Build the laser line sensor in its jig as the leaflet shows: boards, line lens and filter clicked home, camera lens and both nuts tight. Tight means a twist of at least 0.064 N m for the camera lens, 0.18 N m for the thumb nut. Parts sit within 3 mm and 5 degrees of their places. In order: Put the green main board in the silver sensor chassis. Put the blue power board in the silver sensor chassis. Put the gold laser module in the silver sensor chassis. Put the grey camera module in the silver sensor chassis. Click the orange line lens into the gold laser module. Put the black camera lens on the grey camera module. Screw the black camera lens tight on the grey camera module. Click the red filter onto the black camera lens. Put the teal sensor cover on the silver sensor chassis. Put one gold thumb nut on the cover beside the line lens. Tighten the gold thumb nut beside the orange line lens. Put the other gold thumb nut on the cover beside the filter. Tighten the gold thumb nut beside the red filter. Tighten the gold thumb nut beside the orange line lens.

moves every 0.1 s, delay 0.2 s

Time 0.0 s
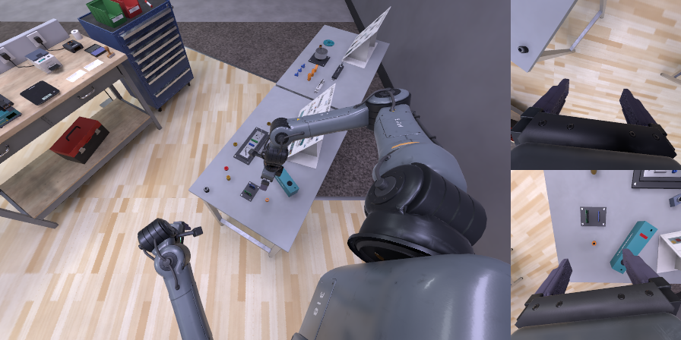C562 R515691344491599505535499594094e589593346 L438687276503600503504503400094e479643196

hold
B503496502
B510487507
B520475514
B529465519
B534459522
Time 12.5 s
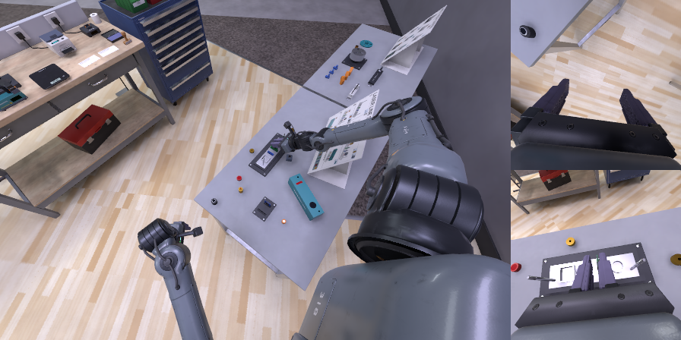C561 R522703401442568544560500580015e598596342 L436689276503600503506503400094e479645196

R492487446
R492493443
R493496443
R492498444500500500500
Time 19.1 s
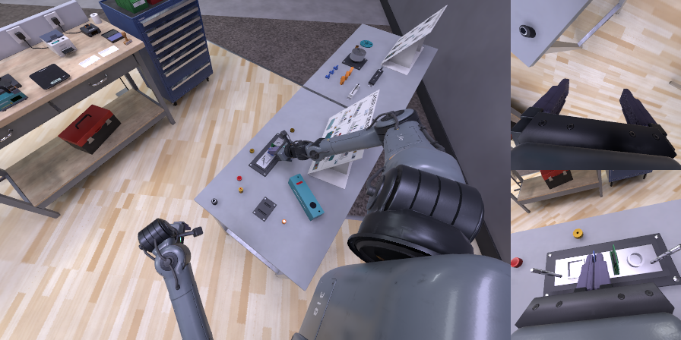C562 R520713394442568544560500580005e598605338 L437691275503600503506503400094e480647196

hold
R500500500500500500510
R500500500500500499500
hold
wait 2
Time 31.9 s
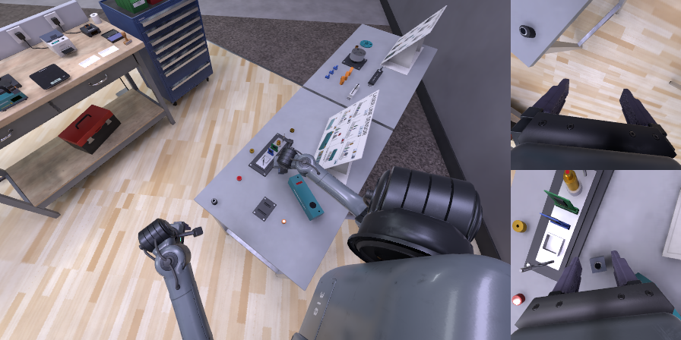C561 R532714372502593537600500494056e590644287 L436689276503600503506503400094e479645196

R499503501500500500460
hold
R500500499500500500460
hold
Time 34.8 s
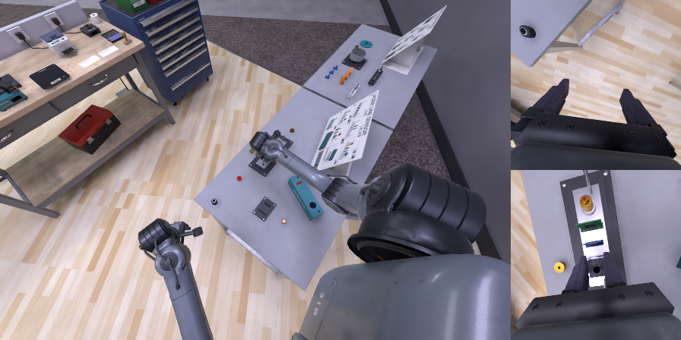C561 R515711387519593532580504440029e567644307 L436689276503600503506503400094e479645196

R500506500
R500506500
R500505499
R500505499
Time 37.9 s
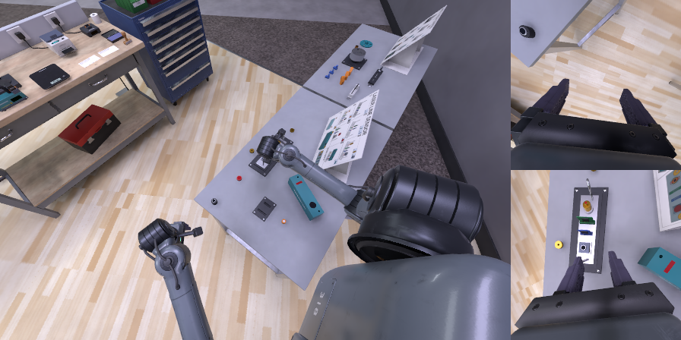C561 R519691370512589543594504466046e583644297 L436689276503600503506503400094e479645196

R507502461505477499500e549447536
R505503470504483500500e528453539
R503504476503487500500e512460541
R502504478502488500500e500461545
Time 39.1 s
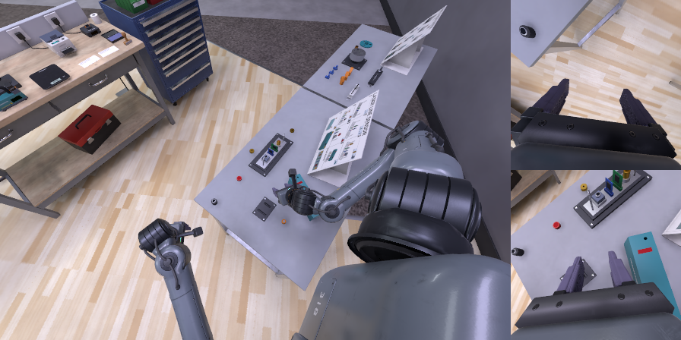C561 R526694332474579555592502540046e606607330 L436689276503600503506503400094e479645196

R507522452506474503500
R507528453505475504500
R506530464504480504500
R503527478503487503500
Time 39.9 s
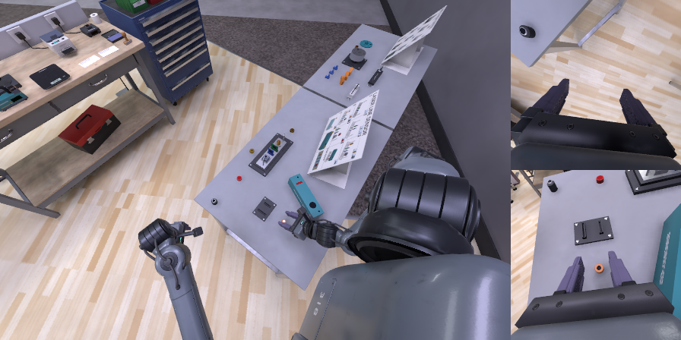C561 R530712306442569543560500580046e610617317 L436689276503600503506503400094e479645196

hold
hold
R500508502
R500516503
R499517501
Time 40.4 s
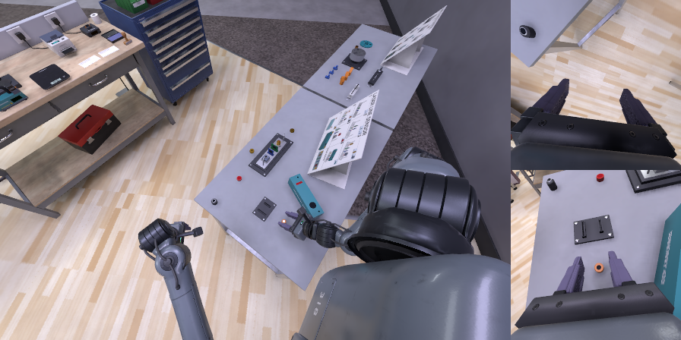C561 R530712306442570543560501580046e610617317 L436689276503600503506503400094e479645196

R500515500500500499460
R501509500500499499460
R500503500500500500460
hold
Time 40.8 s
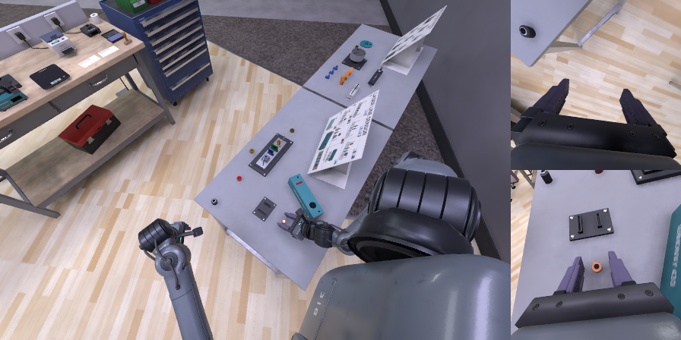C561 R530719306443570543560500580046e608620315 L436689276503600503506503400094e479645196

hold
R500500500500500500469
hold
hold
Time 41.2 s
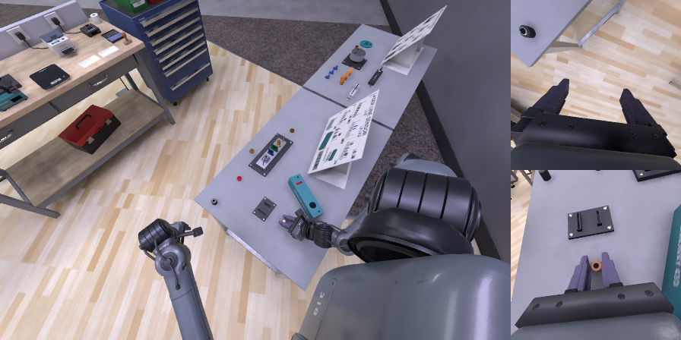C561 R530720306443570543560500580019e608621315 L436689276503600503506503400094e479645196

R500498500
R500490503
R500481509500502500500
R501474522501505500500
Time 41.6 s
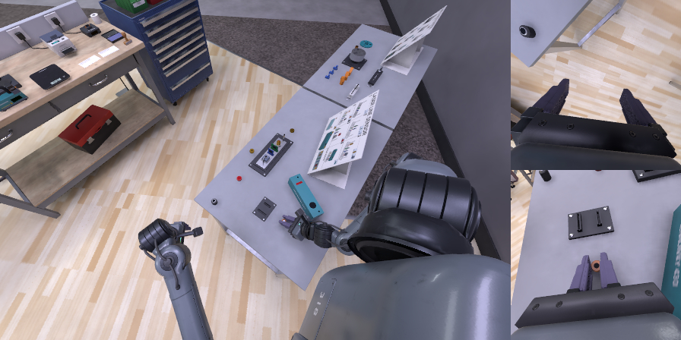C561 R530719306443570543560500580019e608621315 L436690276503600503506503400094e479645196

R501471534501507500500
R500473546500508500500
R500477554500509500500
R499481557500510500500
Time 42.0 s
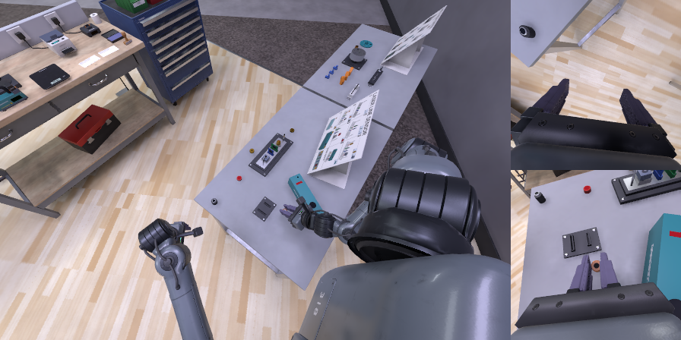C561 R530708318447570548566500575019e610613322 L436690276503600503506503400094e479645196

R500485558500511500500
R501489559500512500500
R501492560500512500500
R500494561500512500500
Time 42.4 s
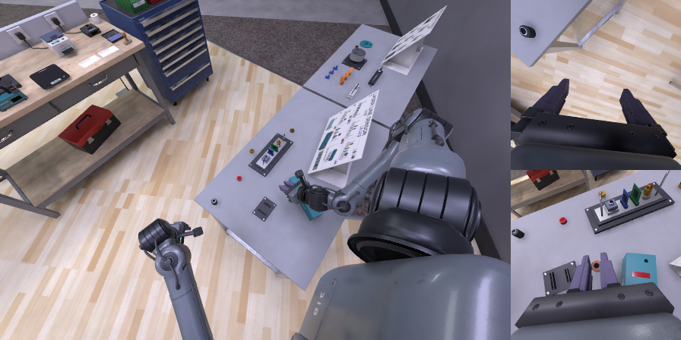C561 R530700343454570556577500563019e606599334 L436689276503600503506503400094e479645196

R500495561500512499500
R501497560500511499500
R501499559500511500500
R501501558500511500500
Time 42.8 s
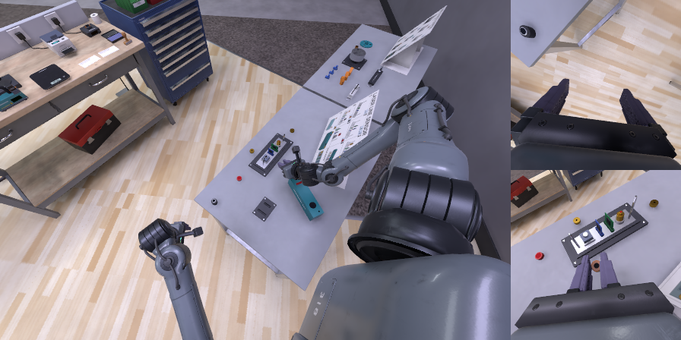C561 R530698371465569563588500548019e602590342 L436689276503600503506503400094e479645196

R500503558499510500500
R500505556499509500500
R501508550500508500500
R500512534500505500500
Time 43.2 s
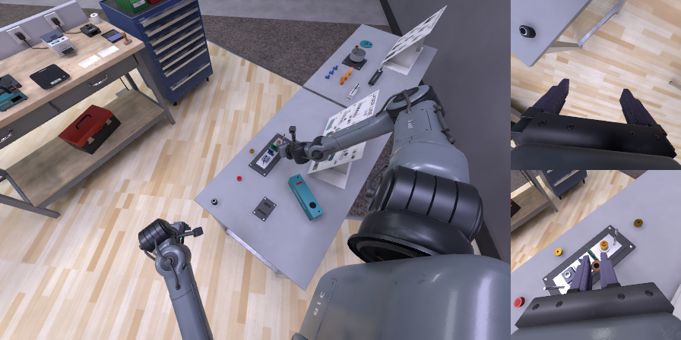C561 R530698397476569568594500534019e599590343 L436689276503600503506503400094e479645196

R500514519500503500500
R500510508
R500505502
hold
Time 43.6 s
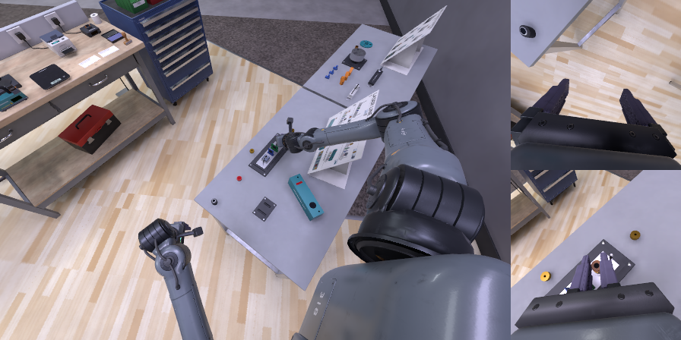C561 R530704411481570569596500527019e595599342 L436689276503600503506503400094e479645196

hold
hold
R500501500
R499503500
R498505500
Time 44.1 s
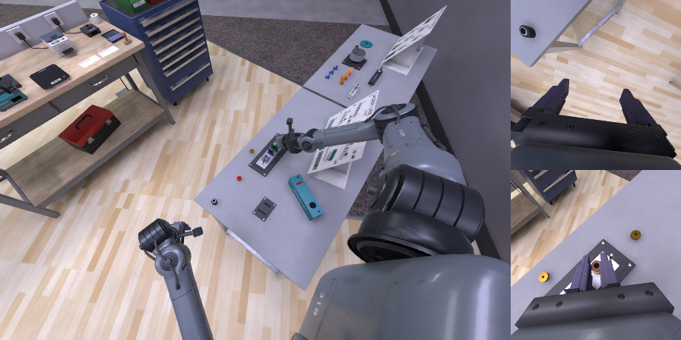C561 R530704411481569569596500527019e595601341 L436690276503600503506503400094e479645196

R499506500
R500505500
R500505500
R500505500
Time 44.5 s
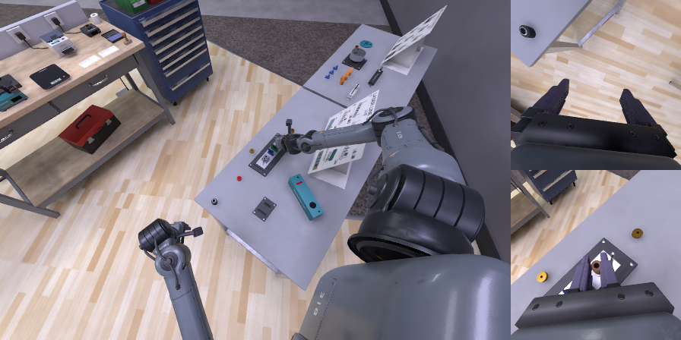C561 R529706411481569569596500527019e594603340 L436689276503600503506503400094e479645196

R501506499
R501505499
R501507498
R501509497
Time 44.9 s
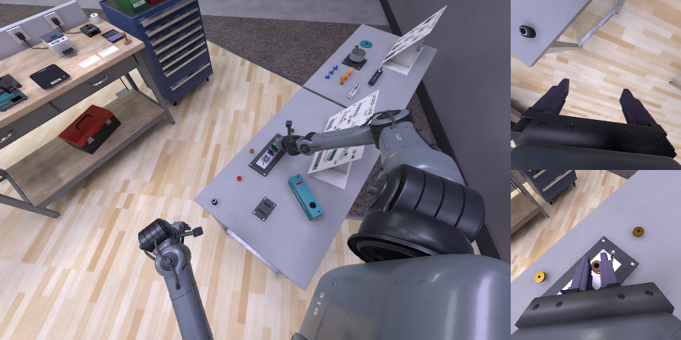C561 R529708411480569570596500527019e594605340 L436689276503600503506503400094e479645196

R501511496499500499500
R501513496
R500501499499500500500
hold
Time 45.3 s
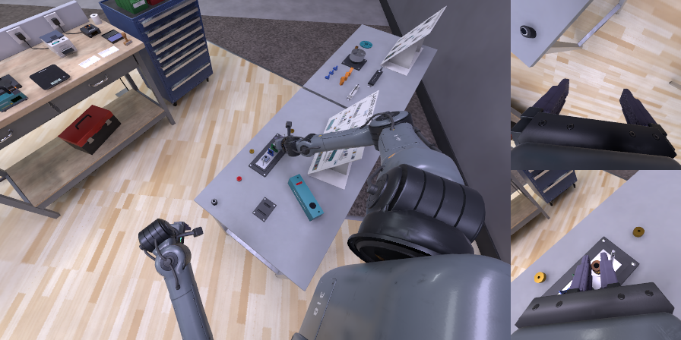C561 R529709411481568570596500526019e593606339 L436690276503600504506503400094e479645196

hold
hold
R500499499
hold
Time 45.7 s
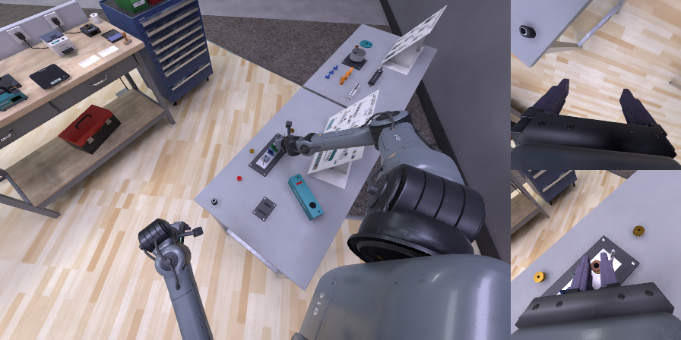C561 R529709411481569570596501526019e593606339 L436689276503600503506503400094e479645196

hold
hold
R500500500499500499510
R500500500499500499507
hold
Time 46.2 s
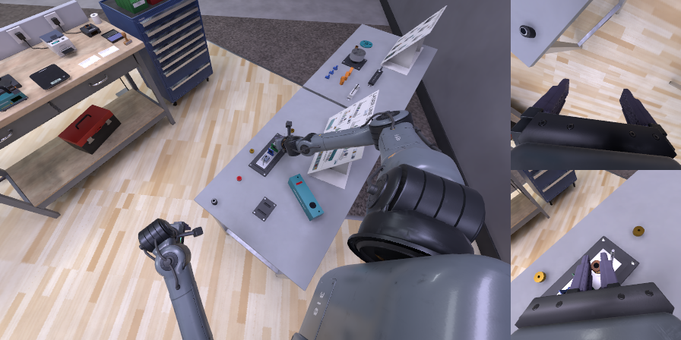C561 R529709411481569570596500526019e593605339 L436689276503600503506503400094e479645196

hold
R500496500
R500487500
R498477498
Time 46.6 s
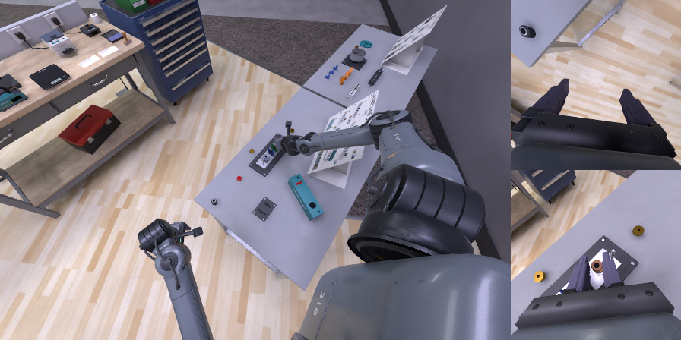C561 R529709411481570569596500526026e593605340 L436689276503600503506503400094e479645196

R490469490
R478469480500499500527
R467478469498498499500
R459486461495496498500
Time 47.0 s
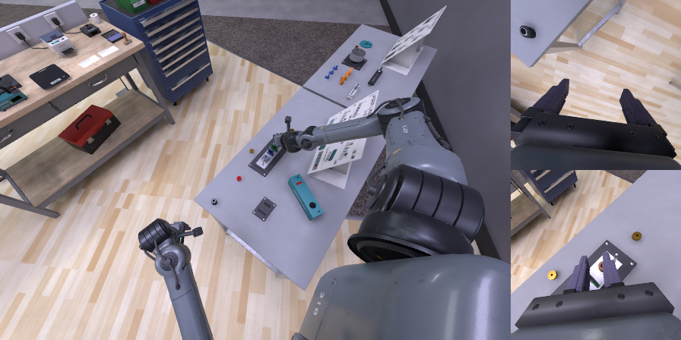C561 R526697407481570569596500527026e596597342 L436689276503600504506503400094e479645196

R456492457491491497500
R456496456488487496500
R457499456486485494500
R456501455485484493500
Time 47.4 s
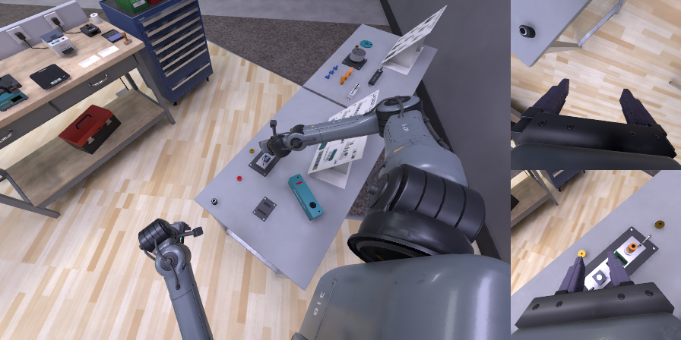C561 R508692390477577560593499537050e594597344 L436690276503600503506503400094e479645196

R456502454484483491500
R457504454484483489500
R457506454485483489500
R458508454486482488500
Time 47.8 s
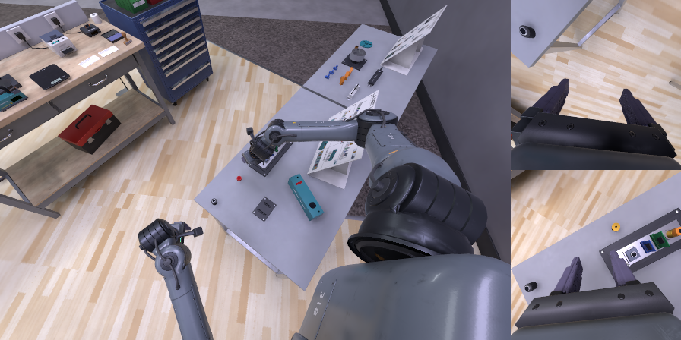C561 R490692370475590535581499558053e584608343 L436690276503600503506503400094e479645196

R459509454487483487500e431517495
R459511455488484487500e427501498
R460514456490485487500e426489498
R462517459493487489500e430486494
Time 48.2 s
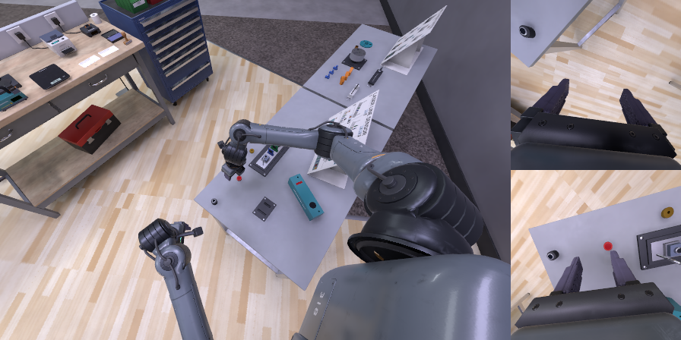C561 R471696349487599511563500578053e557619340 L436689276503600503506503400094e479645196

R466521464495492493500e442491487
R472524472497496496500
R482524482
R491520489
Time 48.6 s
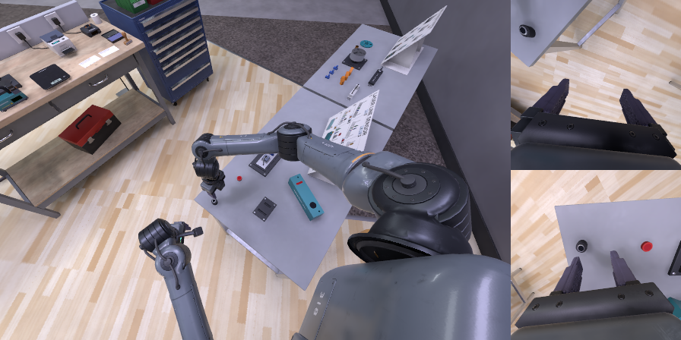C561 R456704332500600500549500587053e528615337 L436689276503600503506503400094e479645196

R497511496
R499504500
R500501501
hold
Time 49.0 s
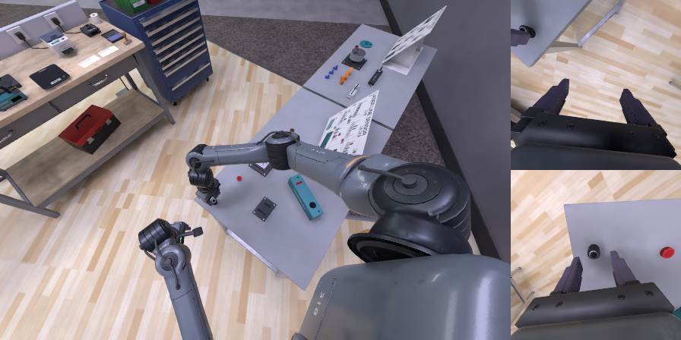C561 R452711328501600500549500587053e520617331 L436690276503600503506503400094e479645196

hold
hold
R499508498
R498517497501500501500
R498519497
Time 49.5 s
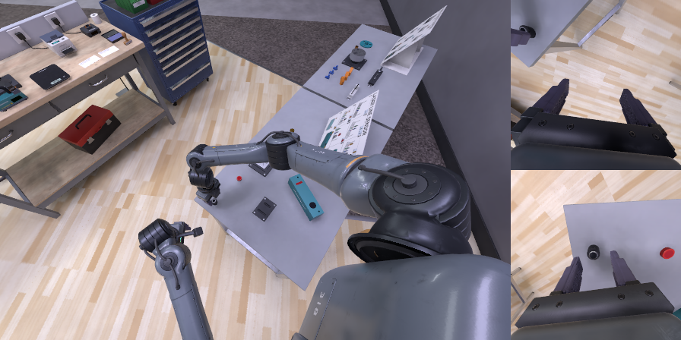C561 R452712328501600500549500587053e520617331 L436690276503600503506503400094e479645196

R499516499500500500460
R499509500500500500460
R500502500500500501460
R500500500
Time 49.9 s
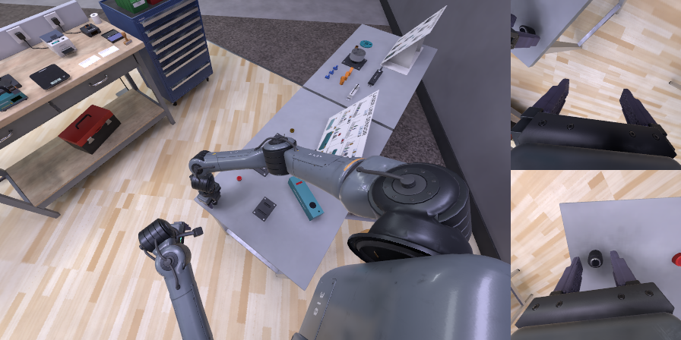C561 R451720327501600500549500587053e518619327 L436690276503600503506503400094e479645196

R501500500500500500460
R500500500500500500465
R500500500
hold
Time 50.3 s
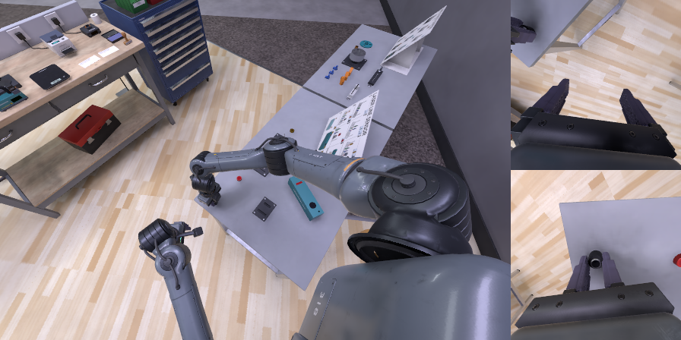C561 R451720327500600500549500587026e519620327 L436690276503600503506503400094e479645196

R500498500
R501489501500499500500
R502477503500497500500
R506465507500495499500
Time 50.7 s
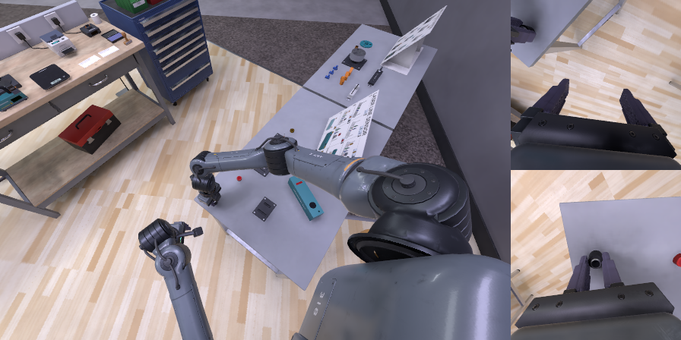C561 R451719327500600500549500587025e519620328 L436690276503600503506503400094e479645196

R510455510500492499500e513480523
R517450517500489500500e517467532
R524450523500488499500e521457536
R530455528499487499500e525451535
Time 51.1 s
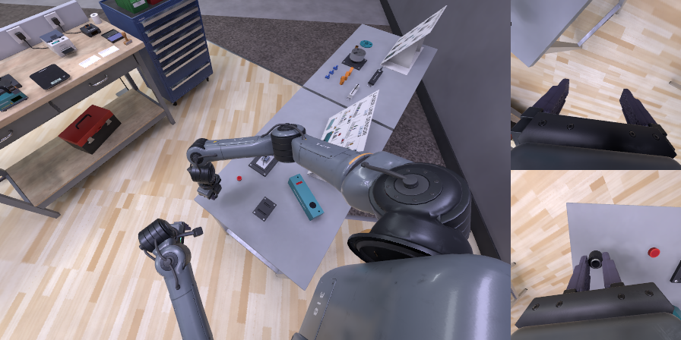C561 R454702330499600501540499592025e523614335 L436690276503600503506503400094e479645196

R535461531499487499500e530448532
R539468535499486499500e535451526
R542475538499486499500e539464518
R543481540499486499500e542475512
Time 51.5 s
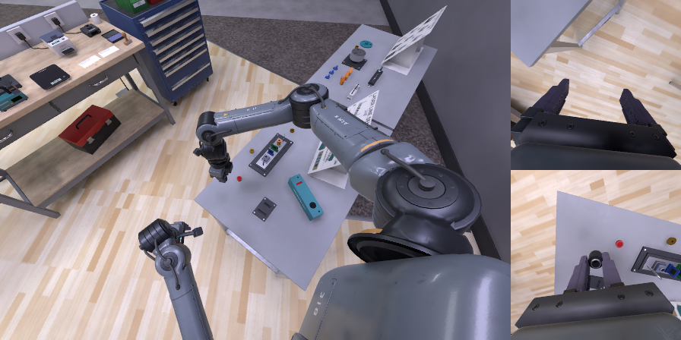C561 R468683343499600501521499598025e535594350 L436690276503600504506503400094e479645196

R544487540500486500500
R544493541500486500500
R544498541500487500500
R544505541500487500500
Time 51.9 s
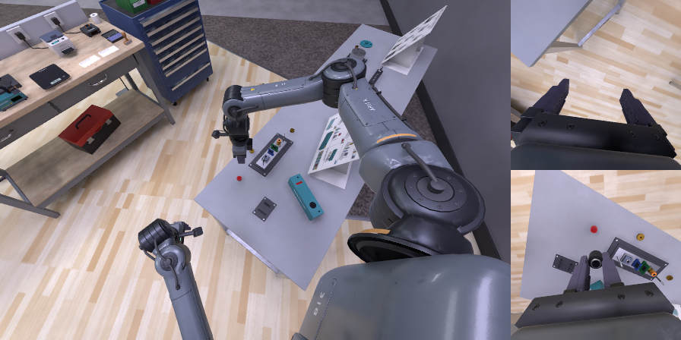C561 R487675361500600500499500600025e553581357 L436689276503600504506503400094e479645196

R543513539500488500500
R538525535500490500500
R530536529500491500500
R517545516
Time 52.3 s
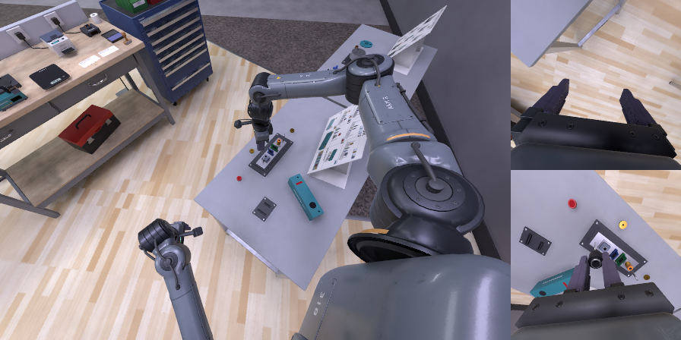C561 R506679379500600500480500598025e567578356 L436689276503600504506503400094e479645196

R505549505501498500500
R499542500
R499530499
R500516500
